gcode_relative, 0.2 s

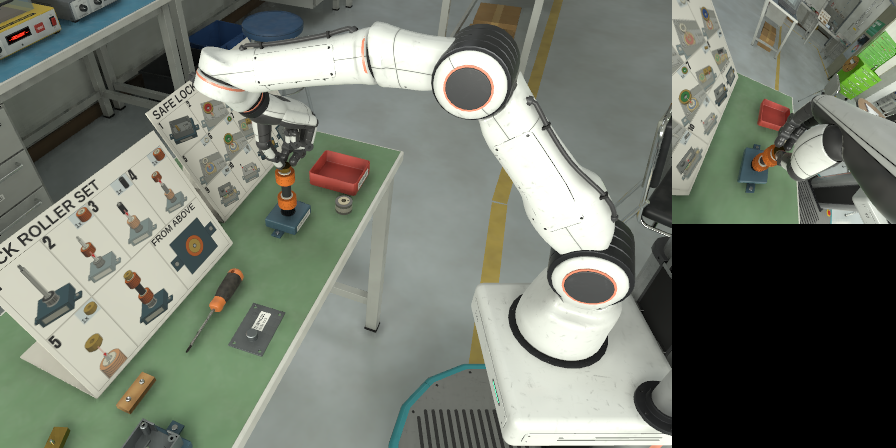R 575 -361 997, 1 -1 -100, -68 -74 0, 5, tips 19 56 173, 33 80 175, 9 86 176, -14 60 81, -31 59 73. Camera 463 539 1654, 0 -73 -69, -100 0 0

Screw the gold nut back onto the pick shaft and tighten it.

G91 G1 X-0.2 Y-0.2 Z3.6 A0.0 B0.0 C0.0 S47.6
M100 (thumb) -0.9 -26.1 4.4
M100 (index) 1.4 17.1 2.3
M100 (middle) 0.7 16.5 2.8
M100 (ring) 0.1 -1.4 4.6
M100 (little) -0.2 -1.8 5.9
